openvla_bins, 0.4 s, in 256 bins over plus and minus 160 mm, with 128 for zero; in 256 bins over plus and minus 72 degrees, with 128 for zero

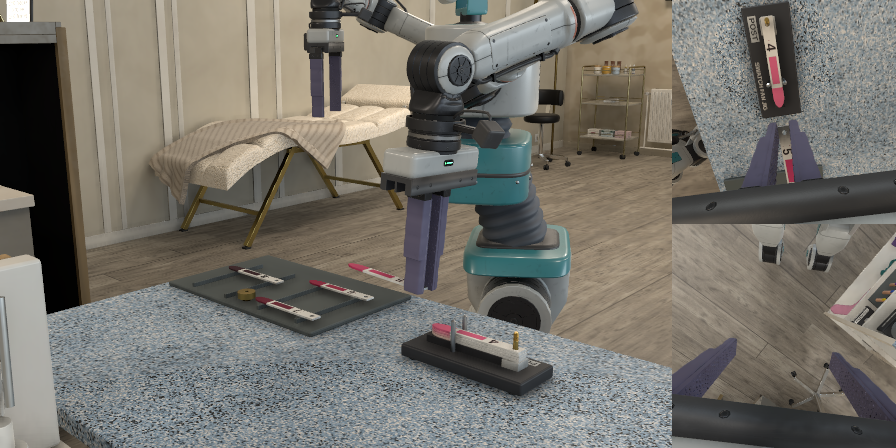R -19 -248 1680, 1 97 23, -26 23 -94, 128. L 105 70 966, -6 97 25, -70 14 -70, 16. Camera 387, -1 -97 -23

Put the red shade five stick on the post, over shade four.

128 128 128 128 128 128 255 189 143 72 128 127 136 23
